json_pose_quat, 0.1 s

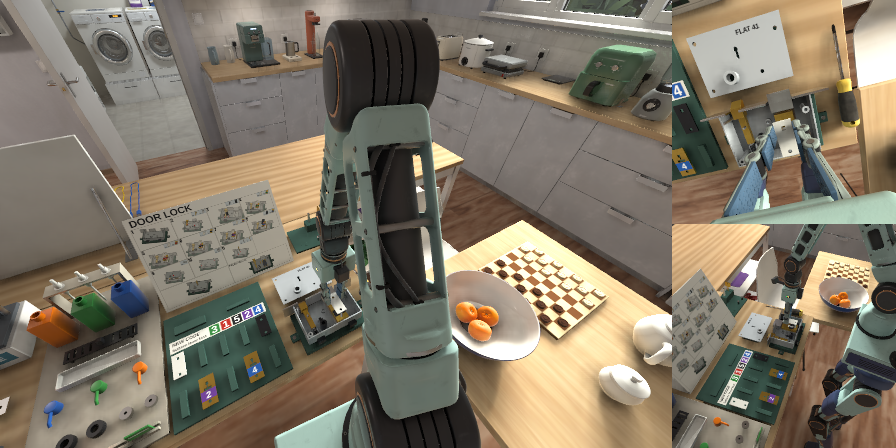R 388 -47 94, 0 1 -100, 13 -99 -1, 30. Base. Camera -4 104 771, 67 -27 -69, -37 -93 0
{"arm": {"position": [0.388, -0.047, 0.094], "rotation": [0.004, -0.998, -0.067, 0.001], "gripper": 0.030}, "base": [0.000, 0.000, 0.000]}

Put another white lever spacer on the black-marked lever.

{"arm": {"position": [0.386, -0.051, 0.087], "rotation": [0.004, -0.998, -0.059, 0.001], "gripper": 0.026}}
